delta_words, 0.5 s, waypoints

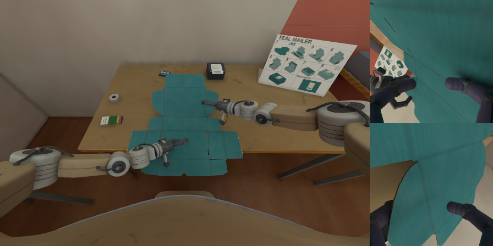R 115 539 498, -66 47 58, -70 -66 -27, 46, tips 0 -32 131, 0 30 131. L -14 596 312, 67 48 57, -70 66 27, 41, tips 0 28 129, 0 -30 131. Base. Head 0 55. Camera 632, 0 82 57, 100 0 0

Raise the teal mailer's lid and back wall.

R right 1 up 34 near 47 tipaway 8 ccw 14 tipright 4 close 4t500503499i500500500 L right 1 down 6 near 1 tipright 1 open 8t500509503i500499501 B500500500
